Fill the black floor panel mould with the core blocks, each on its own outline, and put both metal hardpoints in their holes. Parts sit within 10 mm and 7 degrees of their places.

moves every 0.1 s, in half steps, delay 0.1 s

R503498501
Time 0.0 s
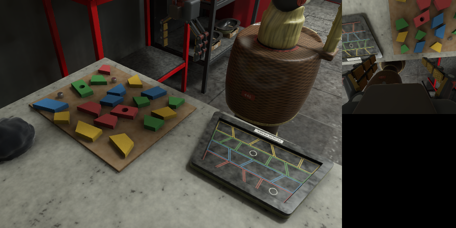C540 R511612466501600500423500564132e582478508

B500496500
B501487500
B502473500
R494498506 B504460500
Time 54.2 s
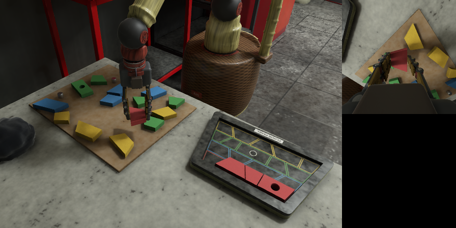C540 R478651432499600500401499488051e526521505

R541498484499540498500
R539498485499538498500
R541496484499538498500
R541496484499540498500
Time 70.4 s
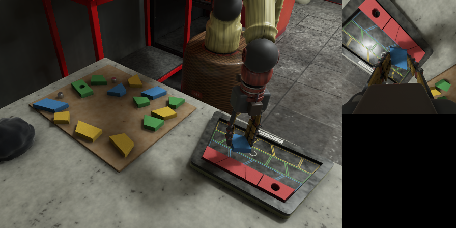C540 R560651403499600501403499475051e562524490

R577498453499460498500
R575502454499460498500
R575506454497460499500
R572512457497460499500
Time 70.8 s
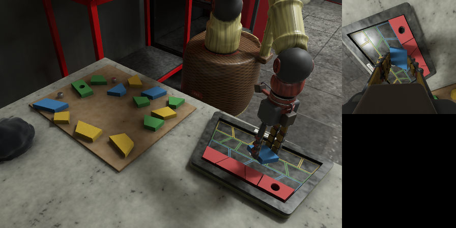C540 R576652392500600501414500448051e569531482

R566514459498458501500
R553518468500460500500
R539516477499464498500
R525512485497472499500
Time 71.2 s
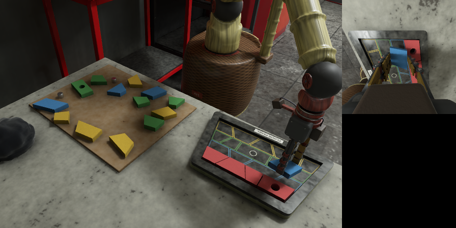C540 R589656384499600501433500426051e575538476

R515506493497482499500
R506500500
R501498502500498500500
hold
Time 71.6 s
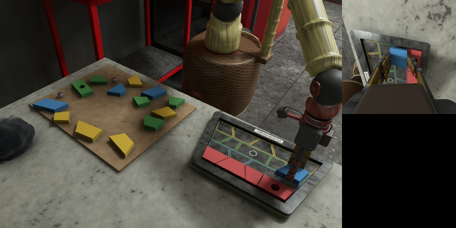C540 R592658382500600500442500419051e576539475

hold
hold
hold
R497496505
hold
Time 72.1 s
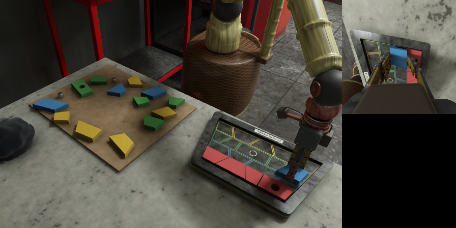C540 R591658382500600500442500419051e576539475

R497496505
hold
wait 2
R501500502
R500506500
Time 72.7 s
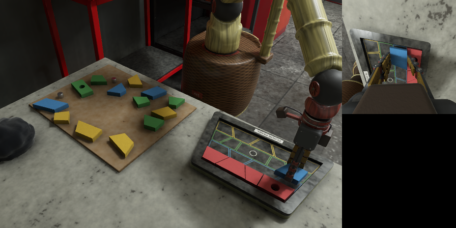C540 R591658382500600500442500419051e576539475

R500512500
R499512503
R496510501
R494508500498500501500
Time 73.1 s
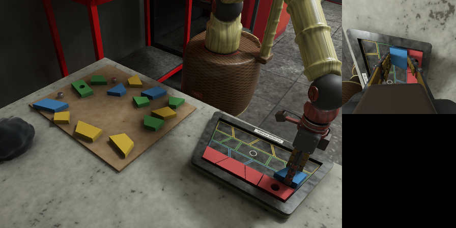C540 R591662382500600500442500419051e576541474

R496508501495500504500
R501506504488500508500
R504502505484500509500
R506500504482500510500
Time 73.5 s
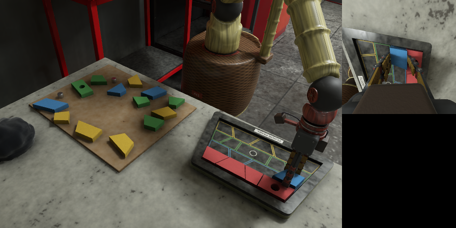C540 R591664382495600493442492419051e577540476

R504502505483500512500
R504502505487500511510
R501500504492500507509
hold
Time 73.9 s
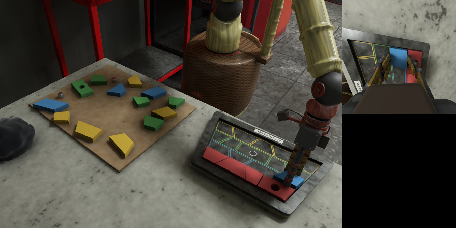C540 R591665382488598484443480420051e580538479

hold
hold
hold
R501492502
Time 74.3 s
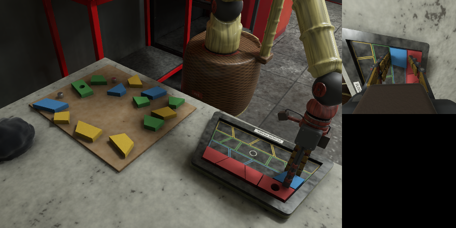C540 R591665382488598484443480420060e580538479

R501482502
R496470506
R479452513
R456442521501498497500
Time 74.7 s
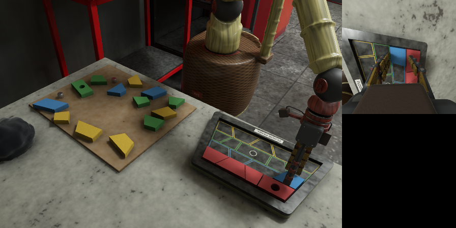C540 R590660383488598484443480420060e579534481

R427450533501496497500
R404468540502496499500
R395484546504496499500
R393492546504496499500
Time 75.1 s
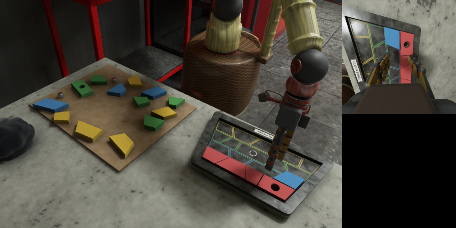C540 R572653390490598485445482418060e569526489

R391496547504496499500
R394496548502496499500
R394496548503496501500
R392496549503496501500
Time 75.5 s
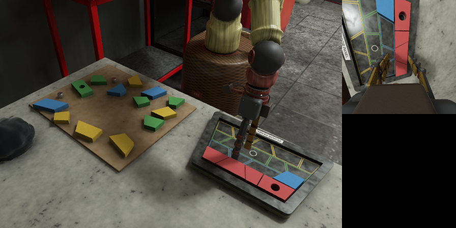C540 R550653400492599486447484416060e559521494

R391496547504496501500
R391496547504496499500
R393498546
R393496546503496501500
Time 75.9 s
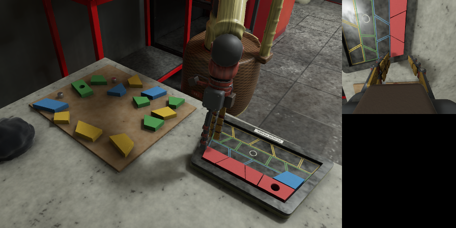C540 R527653409494599488450486415060e549519499

R393496546503496501500
R391496547504496501500
R391496547504496501500
R393496546
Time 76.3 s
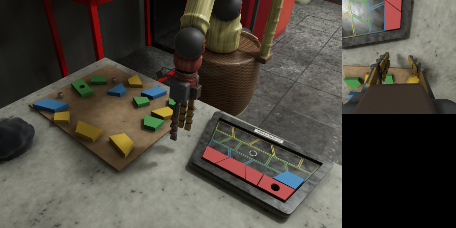C540 R505653418495599490452489413060e539519503

R394496548502496499500
R394496548502496499500
R391498547504496501500
R391498547504496501500
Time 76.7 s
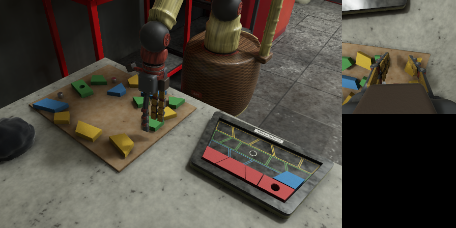C540 R483653427496600491455491411060e529520506

R393496546503496501500
R394496548503496501500
R394496548503496501500
R393498546504496501500
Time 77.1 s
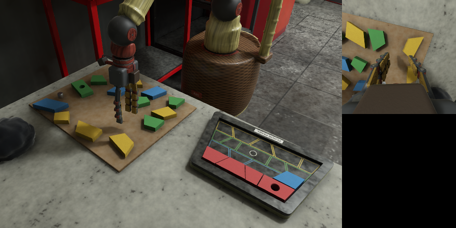C540 R460653437497600493458493410060e518523508

R393496546
R393496546503496501500
R394496548502496499500
R393496546504496499500
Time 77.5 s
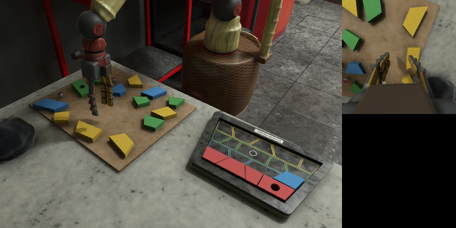C540 R438653446499600495461495408060e506528510

R393498546504496501500
R393498546
R396500547503496501500
R396502547503496501500
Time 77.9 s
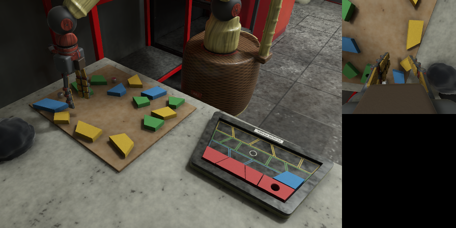C540 R415653456500600497463497407060e493536512

R397510545503496501500
R400516542503496501500
R415522537503496501500
R434524530503496501500
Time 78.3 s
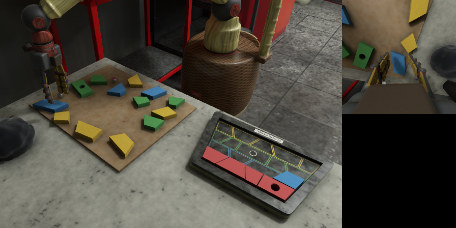C540 R395657464501600499466499406060e480548514

R458520520
R477514512503498501500
hold
R502500499501500502500
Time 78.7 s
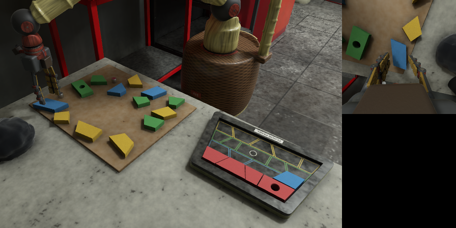C540 R388661467501600500468500405060e475555514

R504496499
hold
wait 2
R504496499
R506496498
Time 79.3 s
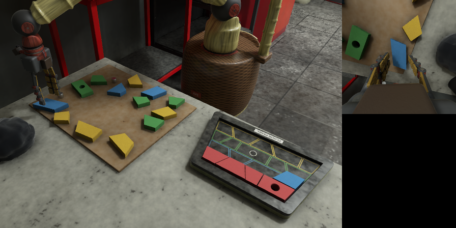C540 R388661467500600500467500406060e475554514

R506496498
hold
hold
R503506501
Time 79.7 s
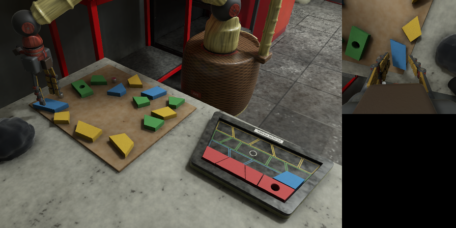C540 R388661467500600500467500406060e476554514

R503516501
R503526501
R502528499
R502522499
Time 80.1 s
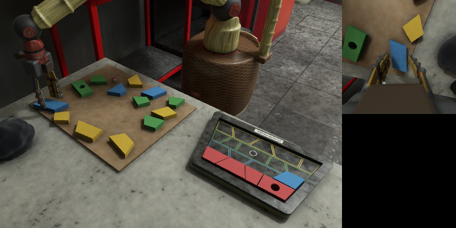C540 R388666467500600500467500406060e475557513

R502514499
hold
hold
R503494501500500500485
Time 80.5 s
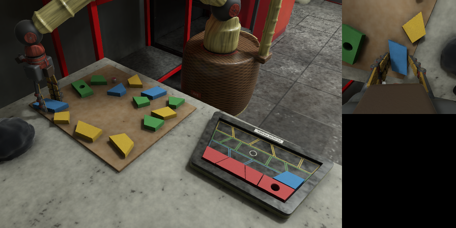C540 R388668466500600500467500406060e474558513

hold
hold
hold
R504496501
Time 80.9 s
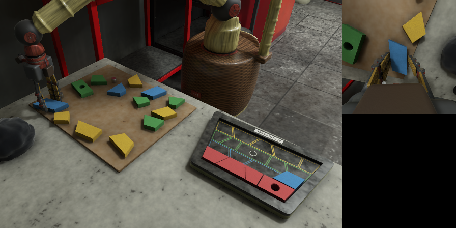C540 R388668467500600500467500406051e474558513

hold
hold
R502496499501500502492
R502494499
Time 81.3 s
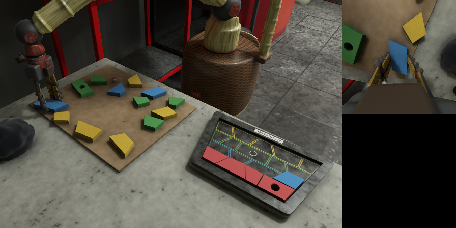C540 R388668467500600500467500406051e474558513

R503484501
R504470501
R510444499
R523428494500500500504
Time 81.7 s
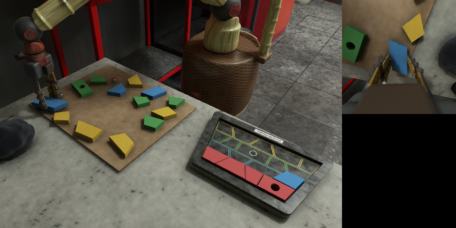C540 R389663466500600500467500406050e476555514

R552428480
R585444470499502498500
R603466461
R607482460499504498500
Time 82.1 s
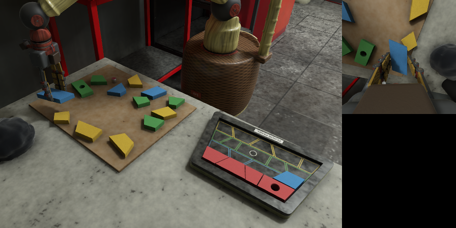C540 R403652461499600500466499406052e486541513

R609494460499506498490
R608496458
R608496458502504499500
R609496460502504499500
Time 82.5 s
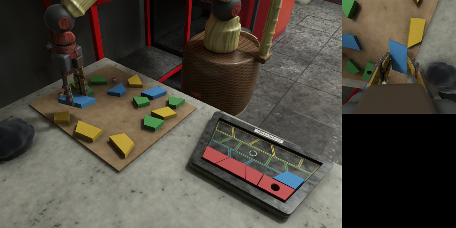C540 R425651452499600500463500407051e499532510

R609496460499506498500
R609496460
R609498460499504498504
R607498460499504498500
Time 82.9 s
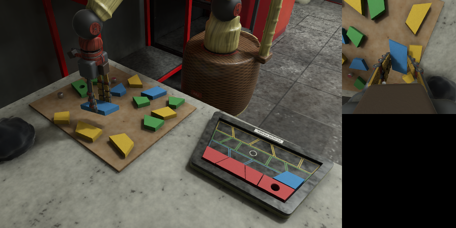C540 R448651443499600500460500408050e511526508

R607498460499506498500
R607496460
R607496460499504498500
R607496460499504498500
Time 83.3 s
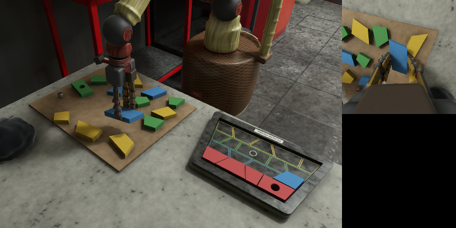C540 R470651435499600500457500410051e522522505

R607496460499506498500
R605496461
R605496461499504498500
R605498461499504498500
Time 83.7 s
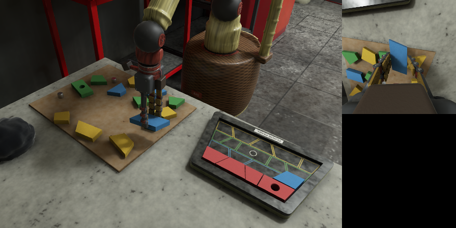C540 R492651426499600501454500411051e532520502

R607496460499506498500
R607496460
R607496460499504498500
R605496461497504499500
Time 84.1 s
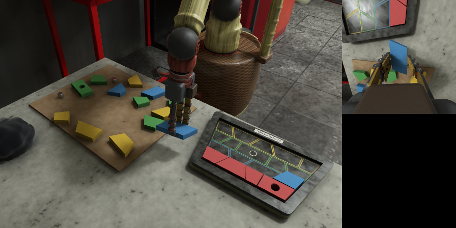C540 R515651417499600501451500413051e542520498

R605496461497506499500
R605496461
R607496460499504498500
R607498460499504496500
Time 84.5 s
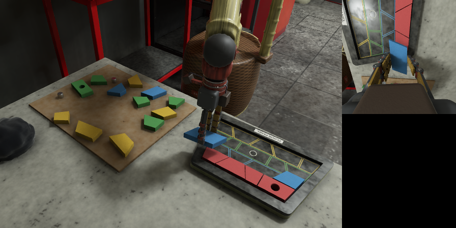C540 R537652409499600500448500415051e551522494

R607498460499506496500
R605502461499506498500
R604508463
R600512465499504498500
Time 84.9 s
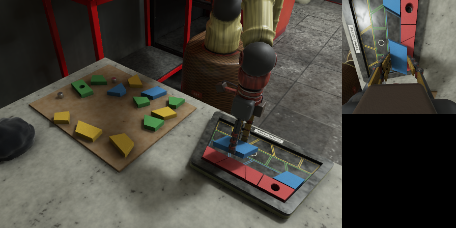C540 R559653400499600501445500417051e561526488

R586516467497504499500
R568520475497504499500
R544518485
R525510492499502498500
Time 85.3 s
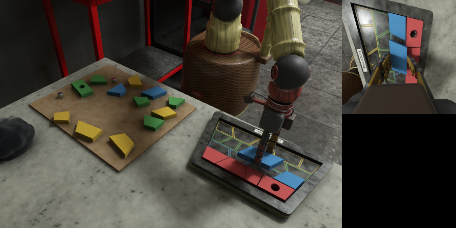C540 R574657394499600500443500418051e568530483

R510504499
hold
hold
hold
hold
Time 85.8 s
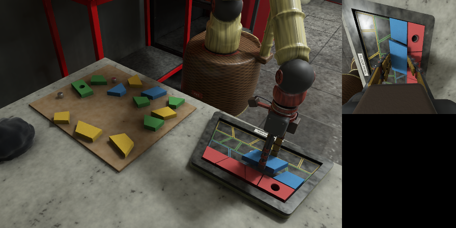C540 R575658394500600500442500419051e568531482

hold
R497496503
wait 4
R501498502
R501500502
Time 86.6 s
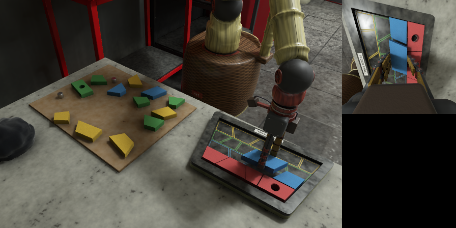C540 R575658394500600500442500419051e568531482

R502502499
R502502499
hold
R501504502
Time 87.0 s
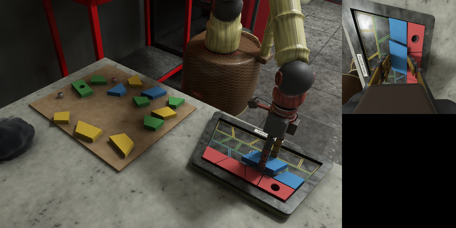C540 R575659393500600500442500419051e568532481

R501508504
R501512502498502501500
R500512500496502501500
R500512500488500508500
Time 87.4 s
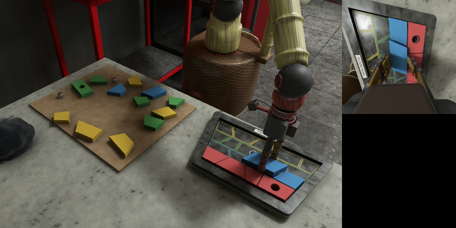C540 R575662393499600500441499419051e568533481

R503508501481500513500
R504504505481500513500
R504500505485500511510
R503500503492500507509
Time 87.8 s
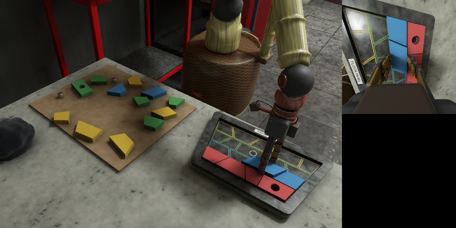C540 R576664393492599488442486420051e571531485

hold
hold
hold
hold
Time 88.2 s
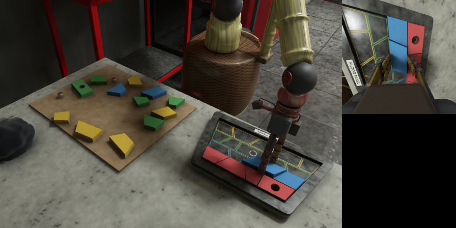C540 R576665393489599486443483420055e572531485

hold
hold
R499492503
R499484503
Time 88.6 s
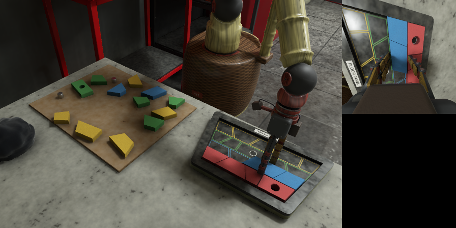C540 R576665393490599486442483420060e572531485

R495470504
R480452517500508500500
R461442534501516497500
R436450555501524497500
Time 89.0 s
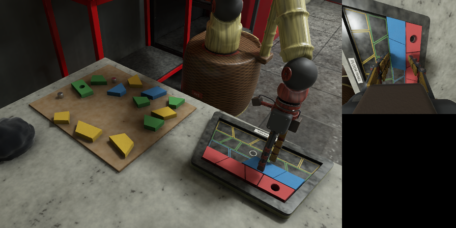C540 R573658395489599487439483422060e570525490

R418468570503528497500
R409486575504532499500
R409494575504532499500
R410498577504532499500
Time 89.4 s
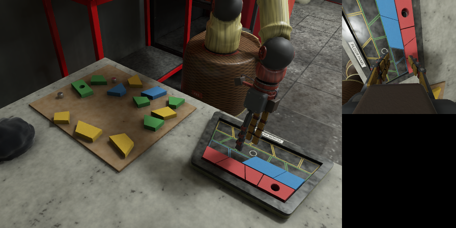C540 R557653408489599490425485436060e562518500

R408496577503532497500
R408496577501532497500
R406498578504532499500
R407498575504532499500
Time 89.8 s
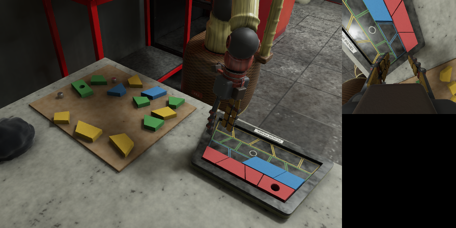C540 R538653424490599493412488455060e554514508

R406498573502532499500
R407498575501532497500
R408498577501532497500
R408496577501532497500
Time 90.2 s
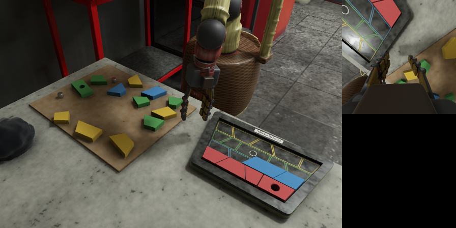C540 R519653439491600497403491476060e547511516

R408498577504532499500
R407496575502532499500
R408498577501532497500
R408498577501532497500
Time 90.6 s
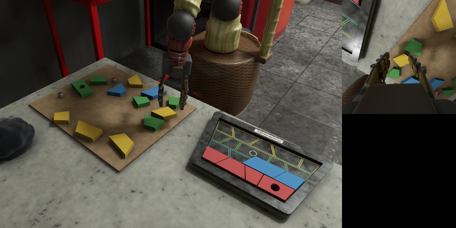C540 R500653455493600499400493499060e540510523

R407498575501532497500
R407498575502532499500
R405496576502532499500
R405498576500532500500
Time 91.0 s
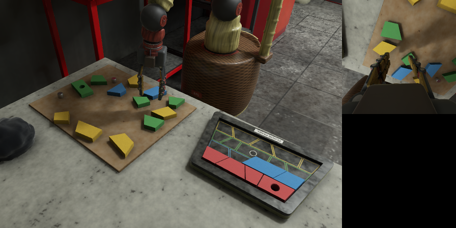C540 R481653470496600501402496521060e532510528

R407502575499532498500
R409510575499532498500
R410518572499532498500
R422524562500530500500
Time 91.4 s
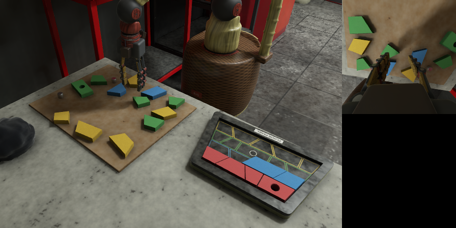C540 R462654485499600500410499543060e522513532

R439526550500528500500
R460522532500522500500
R479516520500516500500
R492508509
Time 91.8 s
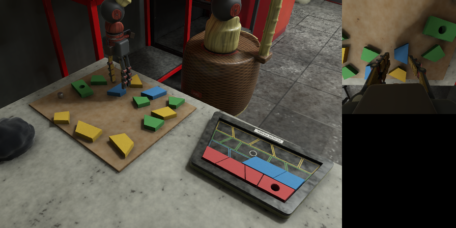C540 R451660494501600499419501559060e514516533

Re486502490
hold
hold
R500508500
